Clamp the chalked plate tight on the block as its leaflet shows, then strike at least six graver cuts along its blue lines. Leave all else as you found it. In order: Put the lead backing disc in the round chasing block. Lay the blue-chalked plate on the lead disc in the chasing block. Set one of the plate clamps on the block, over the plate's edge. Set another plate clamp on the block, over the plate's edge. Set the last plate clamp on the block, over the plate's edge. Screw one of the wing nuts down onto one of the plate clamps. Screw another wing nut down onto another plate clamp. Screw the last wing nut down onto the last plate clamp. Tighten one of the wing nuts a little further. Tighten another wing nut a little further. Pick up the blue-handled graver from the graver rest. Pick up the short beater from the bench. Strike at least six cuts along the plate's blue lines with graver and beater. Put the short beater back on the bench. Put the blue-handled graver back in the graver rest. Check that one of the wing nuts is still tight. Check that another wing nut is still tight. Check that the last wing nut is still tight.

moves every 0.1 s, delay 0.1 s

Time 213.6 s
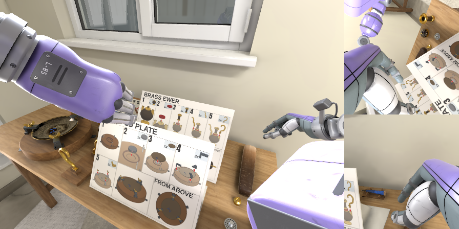C533 R572583355437574521539507592008t515530624i516563626m506543574r490540566e600583257 L469535307503566575407475526026t515482624i515424626m507457574r490460566e403541244 E462533

hold
hold
hold
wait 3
Lt500502501i501498501m499500502
Lt500509502i502489502m499498516
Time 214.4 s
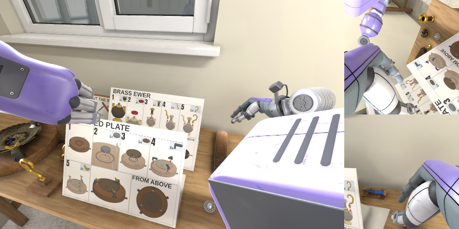C535 R555582363435574513527507596008t515530624i516563626m506543574r490540566e595583270 L459534303494566575404475514026t515482624i515424626m507457574r490460566e401541232 E455535

Lt500520500i504479500m498486536
Lt500525498i506479498m499455545
Lt500521497i506482497m501442532
Li505490498
Lm502477501
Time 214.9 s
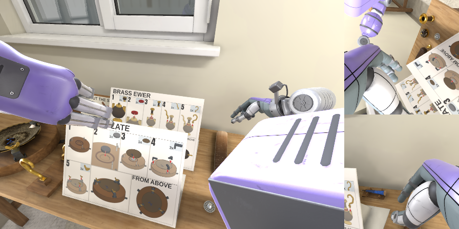C535 R555582363435574513527507596008t515530624i516563626m506543574r490540566e595583270 L459534303494566575404475514094t515510624i522396625m505407626r490460566e401541232 E455535

hold
Rt500499500i500501500 Lt500499500i500503501m500500499
R498506505t500493500i500507500 Lt500494501i500510501m500508499
R495513512501500501500t500491500i500510500 Lt500488501i500515501m500512500
R492520520t500492500i499508500 Lt500485501i500512500m500513500
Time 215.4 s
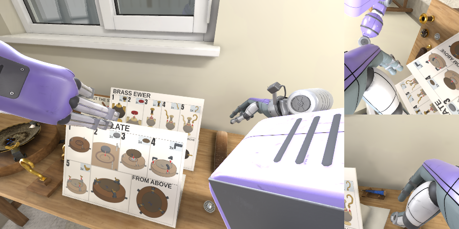C535 R554584365434574513527507596014t515526624i516567626m506543574r490540566e595583270 L459534303494566575404475514092t515508624i524402626m507400625r490460566e401541232 E455535

R490525527502500501500 Lt500487500i500511499m500513500
R489528533502500501500 Lt500488500i500511500m500512500
R488529537502500501500 Lt500486500i500512500m500512500
R487529539502500501500 Lt500487500i500512500m500512500
R487529539502501502500 Lt500489500i500507500m500511500
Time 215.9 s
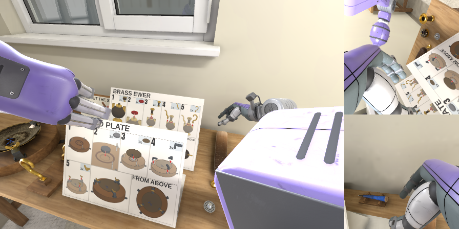C535 R548598381433572515526505596023t515520624i515573626m506543574r490540566e590586279 L459534303494566575404475514050t515486624i524422625m507420625r490460566e401540232 E455535

R488529539503501502500 Lt500497500i500505500m500505500
R489529539503500501500 Lt500498500i500503500m500504500
R488530538503500501500 Lt500501500i500501500m500501500
R487531537503501502500 Lt500491498i500504499m500505499r500500499
R483531530 Lt500497500i500501500m500501500r500500501
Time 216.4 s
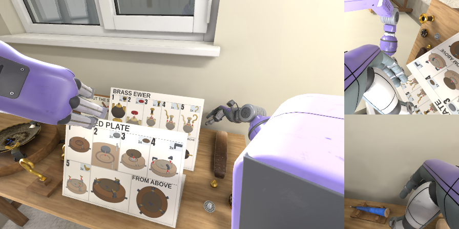C535 R541614402430569517526502597023t515520624i515573626m506543574r490540566e580587295 L459534303493566575404475514035t515479624i524429625m506429625r490460566e401540232 E455535

R478527521502501501500 Lt500493499i500503499m500503499r500500499
R476521513 Lt500502501i500499501m500498501r500499500
R478516508 Lr500500501
R486509505 Lr500500501
R495504502
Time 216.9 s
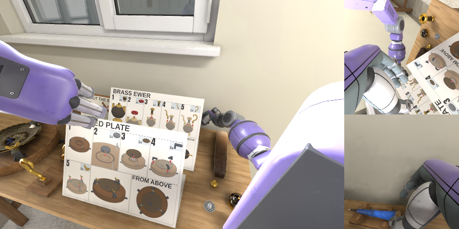C535 R530626411429568519526500596023t515520624i515573626m506543574r490540566e567589304 L459534303494566575404475514031t515476624i524430626m506430625r490460566e401540232 E455535

hold
R500500499
hold
hold
R498504501
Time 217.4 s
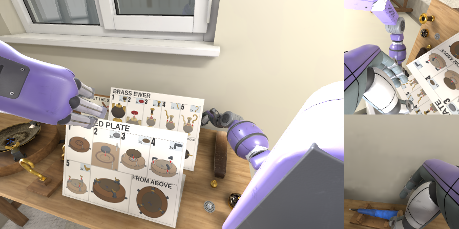C535 R530626412429568520527500596023t515520624i515573626m506543574r490540566e566589304 L459534303494566575404475514032t515476624i524430626m506429626r490460566e401540232 E455535

R494510501
R492514501
R492514502
R493512502500499499500
R495511501
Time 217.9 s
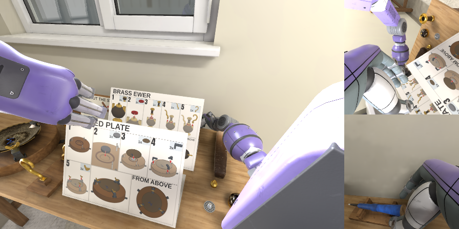C535 R526632412429568519526500596023t515520624i515573626m506543574r490540566e562590306 L459534303494566575404475514032t515476624i524430626m506429626r490460566e401541232 E455535

R498507501
hold
hold
Rt500501500i500498500
Rt500505500i500494500
hold
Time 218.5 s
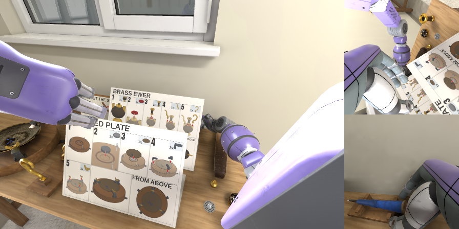C535 R525634413430569519526500597022t515521624i515572626m506543574r490540566e560590307 L459534303494566575404475514032t515476624i524430626m506429626r490460566e401540232 E455535

Rt500505500i500494500
Rt500504500i500494500
Rt500504500i501494500
Rt500504500i501494500
Rt500504500i501494500
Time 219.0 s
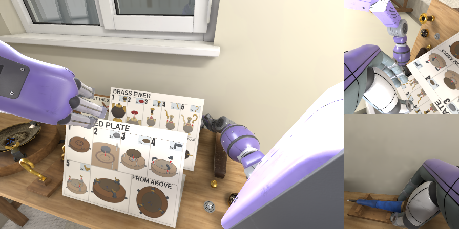C535 R525634413430569519526500597011t515528624i516563626m506543574r490540566e560590307 L459534303494566575404475514032t515476624i524430626m506429626r490460566e401541232 E455535

Rt500505499i500493498
Rt501513496i502486495m500500497r500501498
Rt502522492i504479491r500500497
R500496500t502523492i504479491m500500497r500500497
R500490500t502524492i503478491m500500497r500500497
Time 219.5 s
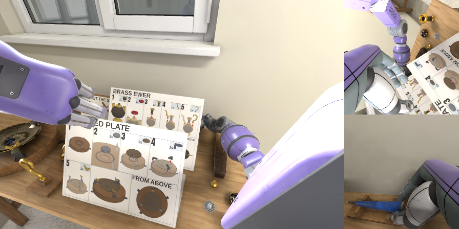C535 R525634413430569519526500597007t515529624i518560626m506544571r490540563e560590307 L459534303494566575404475514032t515476624i524430626m506429626r490460566e401541232 E455535

R504485499m500500497r500500497
R509484497t504522492i500477490m500500497r500500497
R513485496t507522493m500500497r500501497
R514488496t510521493i496477490m500500497r500501497
R510492497
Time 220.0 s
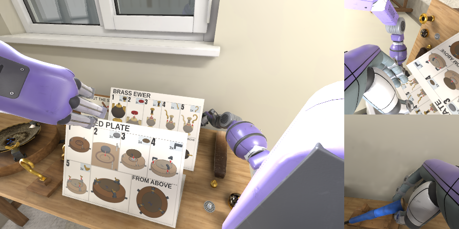C535 R530627411430569519526500597005t511532623i524559626m506544567r490541559e565589305 L459534303494566575404475514032t515476624i524430626m506429626r490460566e401541232 E455535

R504497499t511522493m500500497r500501498
Ri504478491m500501498
hold
Rt500523492m500501499r500501499
R508497498 L500500501
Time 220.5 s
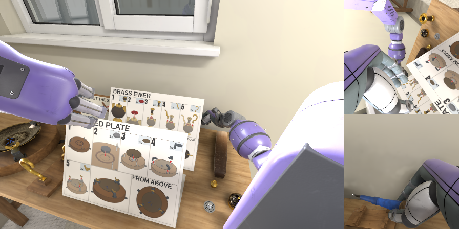C535 R531625411430569519526500597007t520530624i515560626m507545563r490542556e567588304 L459534303494566575404475514032t515476624i524430626m506429626r490460566e401541232 E455535

R518493494 L500501504500501501500
R530489490 L500502506
R538486488 L499503506500502501500
R542483485t499522492i504477491 L499503507500502501500
R543479482 L499503508500502501500
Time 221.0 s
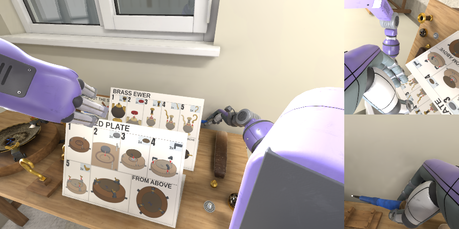C535 R545620406430569519526500597008t519530624i515560626m507545563r490543556e575587300 L459535305495566575405474516032t515476624i524430626m506429626r490460566e402541233 E455535

R542473479 L499503509500502501500
R537469476 L499503509501502502500
R530466473 L499503510501502502500
R525463471 L499504511500503502500
R523461471 L498504512500503502500
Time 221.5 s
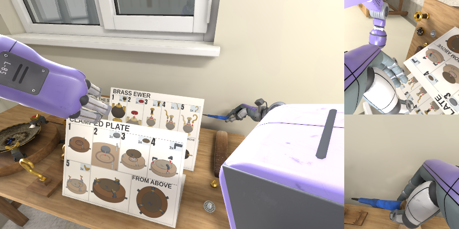C535 R565604394430569519526499597008t518530624i516561626m507545563r490543556e588583288 L458537311496565576406471520032t515476624i524430626m506429626r490460566e404541235 E455535

R522460471t499522492i504476490 L499504513500503502500
R518460471502496500500 L499504513500503502500
R512461472505491498500 L499505512501503502500
R503461472508487496500t506521493 L498504511501503502500
R493463473509485495500t510521493i495477489 L498504511500502502500
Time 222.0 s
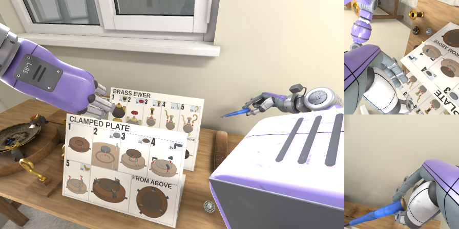C535 R574583378430570517518494598004t509532623i525558626m507545563r490543555e597578277 L458540317498565576409468525032t515476624i524430626m506429626r490460566e407540239 E455535

R483464475510485495500t512521493 L499503510500502502500
R474467478510485495500t513521493 L499503509501502502500
R468470480509485495500i500477490 L499503508501502501500
R466472482509485495500 L499502508500501501500
R464472482509484495500t504524492i503479491 L499502507500501501500
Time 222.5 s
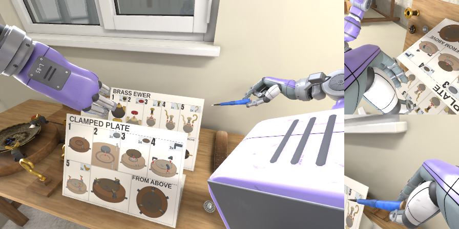C535 R562565365434574512489475596008t520529625i516559625m507545563r490543555e598577275 L457541322499565576411465529032t515476624i524430626m506429626r490460566e409540242 E455535

R464472482510484495500 L500502506500502501500
R464473483510485495500t499524491 L499502505
R464473483510485495500i499477490 L499501504500501501500
R463473482509485496500 L500501503
R464473482509486496500t505523492
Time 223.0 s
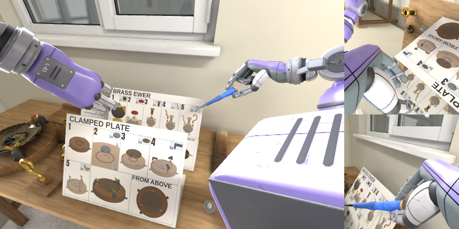C535 R543550355440579508460461583008t517530624i517560626m507545563r490543555e599574281 L457542325500565576412464531032t515476624i524430626m506429626r490460566e411539244 E455535

R464472482509485495500t504523492i504478491
R464473482509485495500
R462475483510485495500
R460478484510485495500t502523492i498476489e499475524
R457483487510485495500
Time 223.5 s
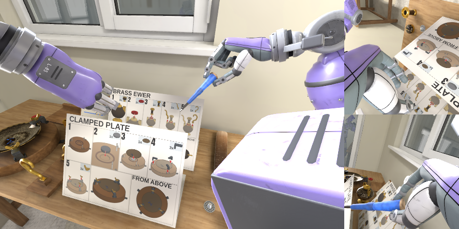C535 R523536346446584507435453560007t518530624i523560626m507545563r490543555e598565293 L457542325500565576412464531032t515476624i524430626m506429626r490460566e411539244 E455535

R454489490509485495500
R453496493509486496500t504523492i502478490
R453503496510486496500
R452508499510485495500
R453512502510485495500
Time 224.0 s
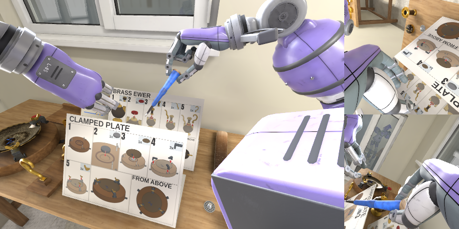C535 R498533341453588508417453531008t519530624i521560626m507545563r490543555e595550307 L457542325500565576412464531032t515476624i524430626m506429626r490460566e411539244 E455535

R454514503509486496500t502523492i499477490
R453515503509487496500
R454515503506492497500
R455515503i504479492
R462512503
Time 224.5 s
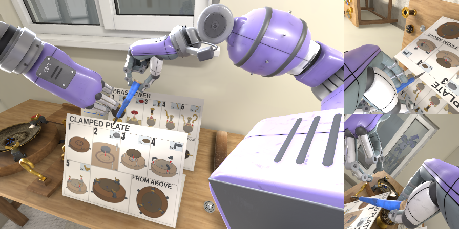C535 R473541343458590511410458506008t520530624i516560625m507545563r490543555e585529319 L457542325500565576412464531032t515476624i524430626m506429626r490460566e411539244 E455535

R471509503
R483506502t501522492i502477490
R494502501
R499500500500500501500
hold
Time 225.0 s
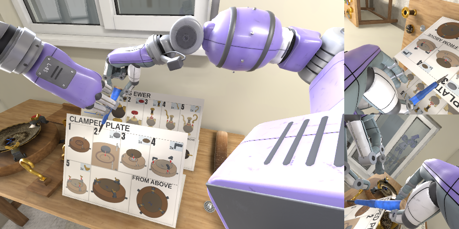C535 R462544343458590511410457506008t519530624i520560626m507545563r490543555e576520324 L457542325500565576412464531032t515476624i524430626m506429626r490460566e411539244 E455535

hold
L500503503500499498500
L501508507501497496500
L501512511501495495500
L502513513500495495500
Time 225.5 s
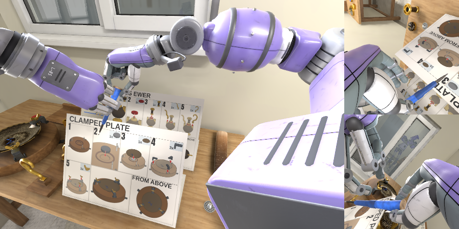C535 R462544343457590511410457506008t519530624i520560626m507545563r490543555e576520324 L457544327500564577410467528032t515476624i524430626m506429626r490460566e411541244 E455535

L501514514500496496500
L501512513500498497500
L500510511
L500507508
L500505505
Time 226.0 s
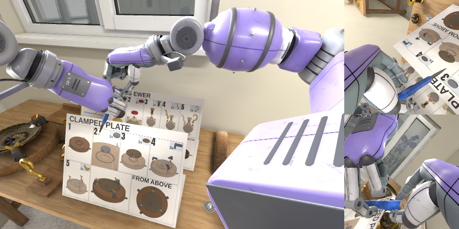C535 R462544343457590511410457506008t519530624i520560626m507545563r490543555e576520324 L458551334500564576407472524032t515476624i524430626m506429626r490460566e414545246 E455535

hold
hold
Lt500498500i500503500m500502500
L500500500t500494500i500506500m500506500
Li500507500
Lt500495500i500507500m500506500
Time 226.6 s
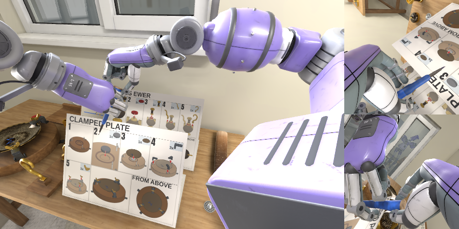C535 R462544343457590511410457506008t519530624i520560626m507545563r490543555e576520324 L458551335500564577407472524027t515474625i524433626m506432626r490460566e414546247 E455535

Lt500496500i500507500m500506500
Lt500496500i500507500m500506500
Lt500495500i500507500m500506500
Lt500495500i500501499m500501499
Lt500494498i499505498m500504498r500500499
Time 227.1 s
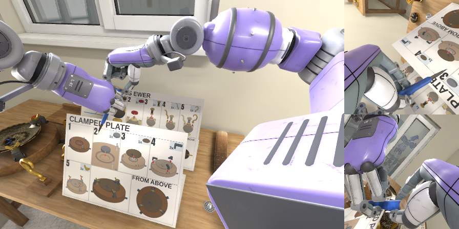C535 R462544343457590511410456506008t519530624i520560626m507545563r490543555e576520324 L458552335500564576407472524012t515468625i524442627m507440626r490460566e415546247 E455535

Lt501487495i498509496m499507496r500500497
Lt502481492i497513495m499511495
Lr500500497
Lr500500497
Lr500500497
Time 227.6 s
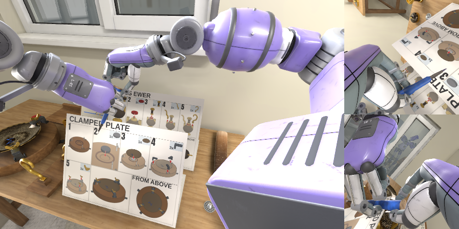C535 R462544343457590511410456506008t519530624i520560626m507545563r490543555e576520324 L458552335500564576407472524010t515466624i524443626m506441625r490460563e415546247 E455535

R501500500 Lr500500497
hold
Lr500499497
R500500500
hold
Lr500499499
hold
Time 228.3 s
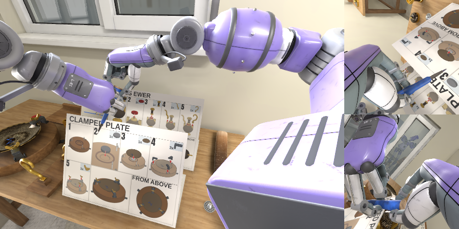C535 R462544343457590511410456506008t519530624i520560626m507545563r490543555e576520324 L458552335500564576407472524009t515466624i524443626m506441625r490458557e415546247 E455535

Rt502520493 L500500500
Rt501509498i499490497 Lr500499499
Rt500499500i500501500
hold
Rt500499500i501501500
Rt500498500i500501500
Rt500496500i500503500
